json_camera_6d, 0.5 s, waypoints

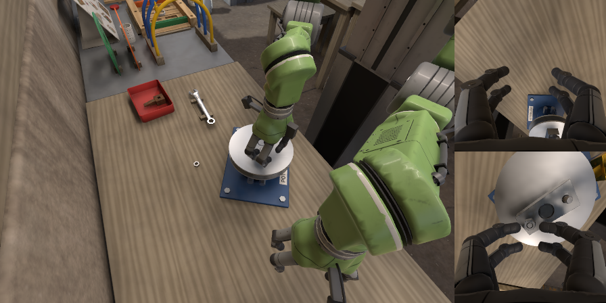R 102 4 584, 0 60 80, 68 -59 43, 26, tips 18 -21 131, 18 21 131, -18 20 131, -18 -20 131. L 139 194 405, 0 60 80, -99 -13 10, 69, tips 18 42 146, 18 -43 147, -18 -43 146, -18 43 146. Base. Camera 1416, 0 -60 -80
{"right": {"position": [0.102, 0.004, 0.584], "rotation": [-0.732, -0.545, 0.408, 0.681, -0.589, 0.435], "gripper": 0.026, "thumb": [0.018, -0.021, 0.131], "index": [0.018, 0.021, 0.131], "middle": [-0.018, 0.020, 0.131], "ring": [-0.018, -0.020, 0.131]}, "left": {"position": [0.139, 0.194, 0.405], "rotation": [-0.159, 0.792, -0.589, -0.987, -0.125, 0.099], "gripper": 0.069, "thumb": [0.018, 0.042, 0.146], "index": [0.018, -0.043, 0.147], "middle": [-0.018, -0.043, 0.146], "ring": [-0.018, 0.043, 0.146]}, "base": [0.000, 0.000, 0.000]}

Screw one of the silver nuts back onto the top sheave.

{"right": {"position": [0.107, 0.000, 0.599], "rotation": [-1.000, -0.010, 0.005, 0.012, -0.802, 0.597], "gripper": 0.014, "thumb": [0.018, -0.018, 0.131], "index": [0.018, 0.012, 0.131], "middle": [-0.018, 0.012, 0.131], "ring": [-0.018, -0.012, 0.131]}, "left": {"position": [0.138, 0.194, 0.405], "rotation": [-0.159, 0.792, -0.589, -0.987, -0.125, 0.099], "gripper": 0.070, "thumb": [0.018, 0.043, 0.146], "index": [0.018, -0.043, 0.147], "middle": [-0.018, -0.043, 0.146], "ring": [-0.018, 0.043, 0.146]}, "base": [0.000, 0.000, 0.000]}
